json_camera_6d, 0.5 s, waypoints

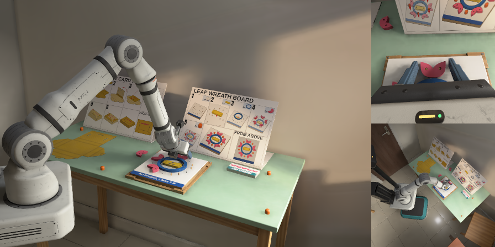R -17 134 1569, 26 40 88, 92 18 -35, 67. Camera 1488, 4 -94 -35
{"arm": {"position": [-0.017, 0.134, 1.569], "rotation": [0.296, -0.899, 0.324, 0.920, 0.177, -0.349], "gripper": 0.067}}

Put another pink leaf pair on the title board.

{"arm": {"position": [-0.020, 0.115, 1.563], "rotation": [0.280, -0.901, 0.331, 0.930, 0.169, -0.326], "gripper": 0.069}}
